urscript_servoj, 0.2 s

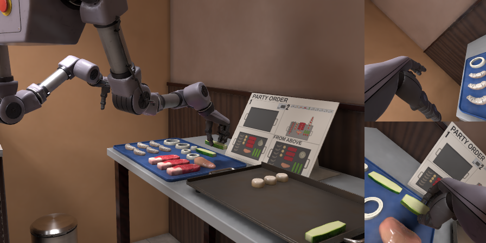R joints 25 -9 64 -28 -57 35, 624 -230 941, 0 0 -100, 91 -42 0, 24, tips 14 26 124, 22 64 126, 5 66 125, -12 42 58, -28 39 52. L joints -3 2 125 157 62 -166, 513 236 1088, 39 28 -88, -86 -23 -45, 96, tips 15 12 123, 26 -105 124, 5 -106 125, -16 -106 122, -40 -102 103. Torso joints 622. Base. Camera -577 -882 1261, 82 55 -17, 56 -83 0
servoj([0.4385, -0.1601, 1.1113, -0.4941, -1.0004, 0.6062]) # right
rq_move(192) # right
set_thumb([0.014, 0.026, 0.124]) # right
set_index([0.022, 0.064, 0.126]) # right
set_middle([0.005, 0.066, 0.125]) # right
set_ring([-0.012, 0.042, 0.058]) # right
set_little([-0.028, 0.039, 0.052]) # right
servoj([-0.0533, 0.0328, 2.1816, 2.7375, 1.0811, -2.8957]) # left
rq_move(0) # left
set_thumb([0.015, 0.012, 0.123]) # left
set_index([0.026, -0.105, 0.124]) # left
set_middle([0.005, -0.106, 0.125]) # left
set_ring([-0.016, -0.106, 0.122]) # left
set_little([-0.040, -0.102, 0.103]) # left
set_torso([0.622])
set_base([0.000, 0.000, 0.0000])

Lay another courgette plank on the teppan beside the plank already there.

servoj([0.4390, -0.1601, 1.1104, -0.4945, -1.0001, 0.6065]) # right
rq_move(230) # right
set_thumb([0.016, 0.033, 0.122]) # right
set_index([0.022, 0.060, 0.125]) # right
set_middle([0.005, 0.063, 0.125]) # right
set_ring([-0.011, 0.041, 0.058]) # right
set_little([-0.027, 0.039, 0.052]) # right
